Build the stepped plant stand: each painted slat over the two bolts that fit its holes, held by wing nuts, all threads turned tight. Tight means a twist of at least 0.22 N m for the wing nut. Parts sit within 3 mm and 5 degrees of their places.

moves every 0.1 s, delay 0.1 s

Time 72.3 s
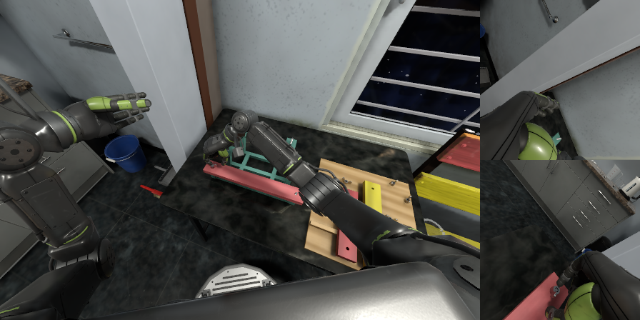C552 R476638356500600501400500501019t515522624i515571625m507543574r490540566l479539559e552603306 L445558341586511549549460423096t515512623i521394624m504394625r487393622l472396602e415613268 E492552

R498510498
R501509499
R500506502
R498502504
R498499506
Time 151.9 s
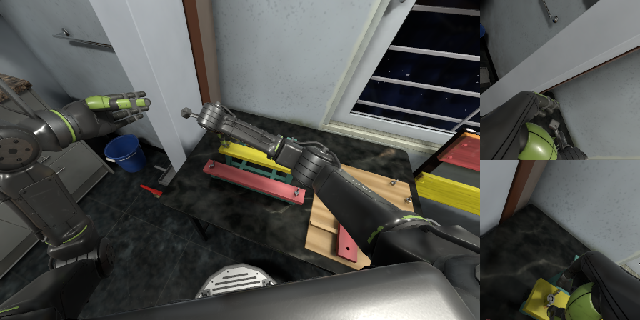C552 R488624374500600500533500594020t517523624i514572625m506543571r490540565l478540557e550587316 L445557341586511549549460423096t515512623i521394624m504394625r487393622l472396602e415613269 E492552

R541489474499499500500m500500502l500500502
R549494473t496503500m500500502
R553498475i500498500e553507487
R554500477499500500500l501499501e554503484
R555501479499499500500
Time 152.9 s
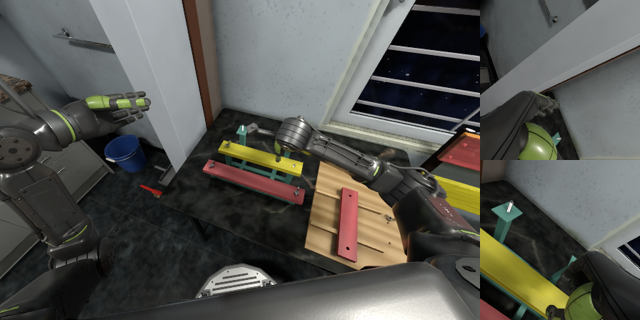C552 R540622352500600499529501596017t515524624i515570626m506543574r490540566l479539560e605587294 L445557341586511549549460423096t515512623i521394624m504394625r487393622l472396602e415613269 E492552

R555505487
R555506487500499500500
R555505488
R556505489500499499500
R556506490
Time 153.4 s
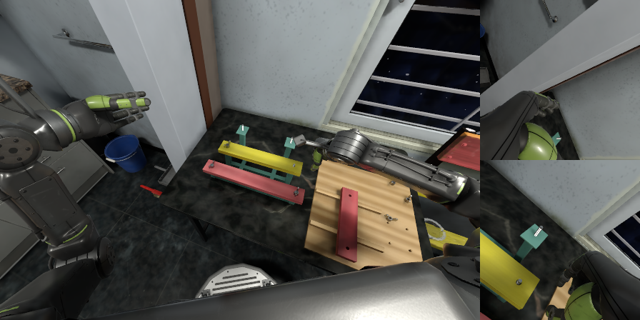C552 R570625346500600499528501596017t515524624i515570626m506543574r490540566l479539560e626569273 L445557342586511549549460423096t515512623i521394624m504394625r487393622l472396602e414613269 E492552

R556507491500499500500
R555507492
R555507492500499500500
R555508493500499500500
R555509495500499500500
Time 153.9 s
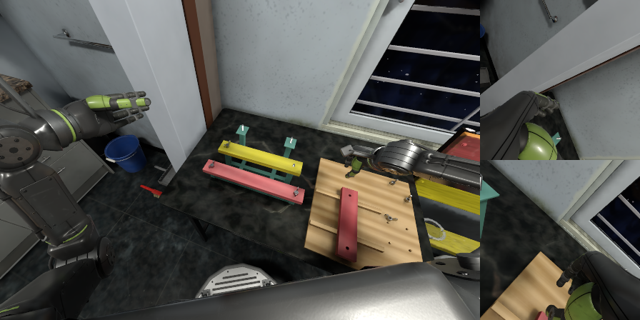C552 R597629342500600498526502596017t515524624i515570626m506543574r490540566l479539560e631549261 L445557342586511549549460423096t515512623i521394624m504394625r487393622l472396602e414613269 E492552

R554509496500499500500
R554510497500499500500
R554511498
R553512499500499500500
R548512501
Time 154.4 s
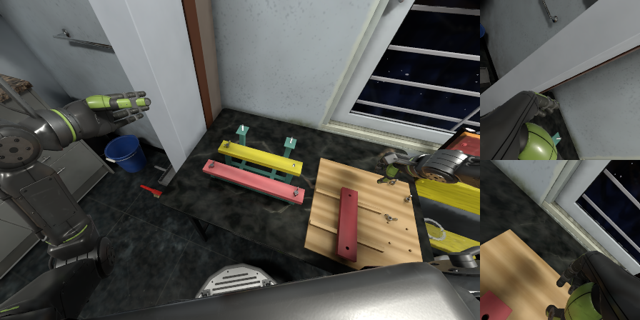C552 R630636340499600498525503597017t515524624i515570626m506543574r490540566l479539560e631540259 L445557342586511549549460423096t515512623i521394624m504394625r487393622l472396602e414613269 E492552

R543511503501499499500
R540512504
R540515506
R537518507
R527519506
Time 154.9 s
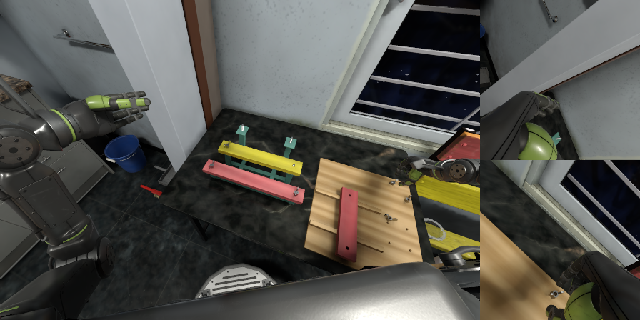C552 R653645343499600498524502597017t515524624i515570626m506543574r490540566l479539560e631554262 L444557342586511549549460423096t515512623i521394624m504394625r487393622l472396602e414613269 E492552

R516517505
R507509502
hold
hold
hold
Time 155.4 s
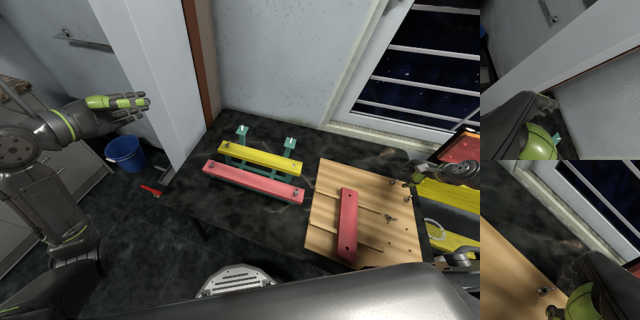C552 R659651345499600498523502597017t515524624i515570626m506543574r490540566l479539560e629561263 L444557342586511549549460423096t515512623i521394624m504394625r487393622l472396602e414613269 E492552

R499499499
hold
R499504502
R498513506500499500500
R497519507
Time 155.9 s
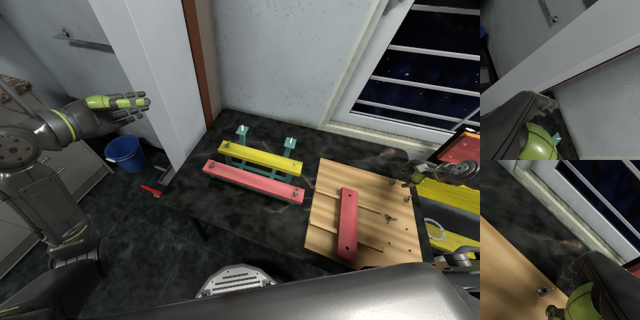C552 R660652346499600498523502597017t515524624i515570626m506543574r490540566l479539560e629565265 L444557342586511549549460423096t515512623i521394624m504394625r487393622l472396602e414613269 E492552

R498520504501499500500
R499515500
hold
R499501498
hold
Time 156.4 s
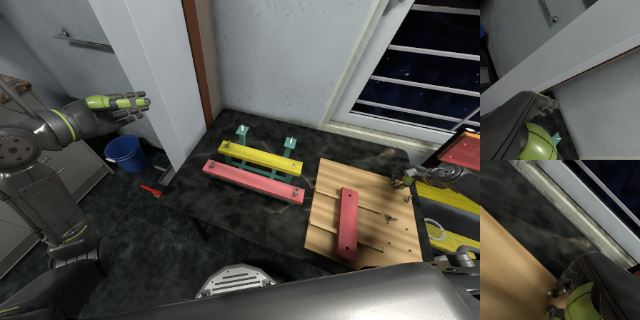C552 R659660348499600499522501598017t515524624i515569625m506543574r490540566l479539560e626572267 L444557342586511549549460423096t515512623i521394624m504394625r487393622l472396602e414613269 E492552

hold
R499500499t500504500i500495500
R499499499
R499499498t500504500i500495500
Rt500504500i501494500
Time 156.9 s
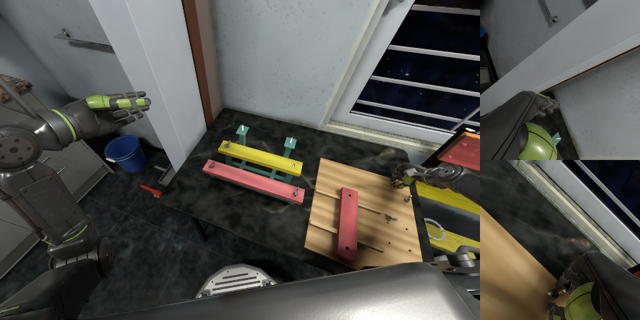C552 R659660348499600499522501598012t515528624i515566626m506543574r490540566l479539560e626572267 L445557342586511549549460423096t515512623i521394624m504394625r487393622l472396602e414613269 E492552

Rt500504500i501494500
Rt500504500i501493500
Rt500504500i501493499
Rt500504500i501493499
Rt500504500i501493500
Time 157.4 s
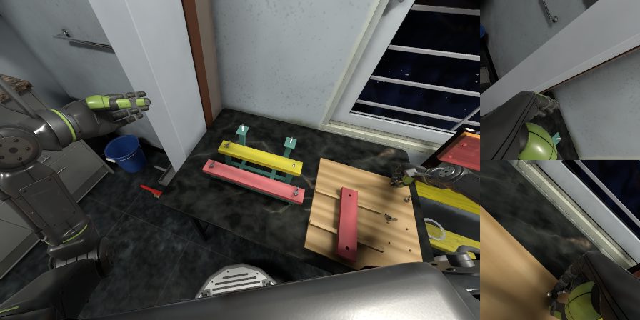C552 R659660348499600499522501598004t515533624i516559626m506543574r490540566l479539560e627572267 L445557342586511549549460423096t515512623i521394624m504394625r487393622l472396602e414613269 E492552

Rt500503499i500496499l500500499
Rt501507498i501492497m500500497r500500497l500500498
Rl501500497
Rt500510497i501490497m500500497r500500497
Rt500509498m500500497r500500497l501501497
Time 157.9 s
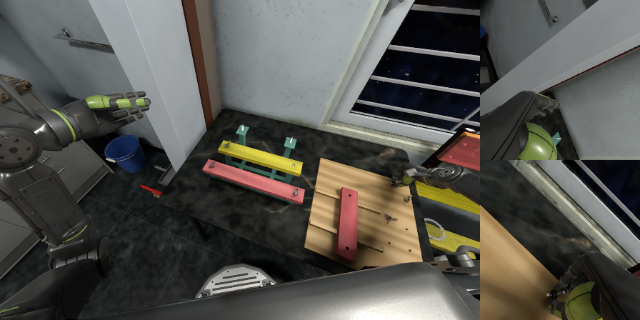C552 R659660347499600499522501598002t515533624i516558626m506543571r490540563l479539557e627572267 L445557342586511549549460423096t515512623i521394624m504394625r487393622l472396602e414613269 E492552

Rm500500497r500500497
R499497499
R499493499m500500497r500501497l500500498
R499486499
R497480499500499500500
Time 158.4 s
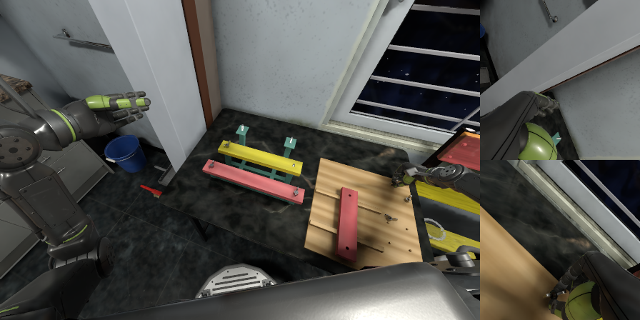C552 R659657347499600499522501598002t515533625i516557626m506544567r490541559l479540554e627570266 L444557342586511549549460423096t515512623i521394624m504394625r487393622l472396602e414613269 E492552

R487474499500493500500m500501498r499501499l500501499
R475470500500487500500
R465471501500482500500
R458474501500478500500
R454477501500476501500
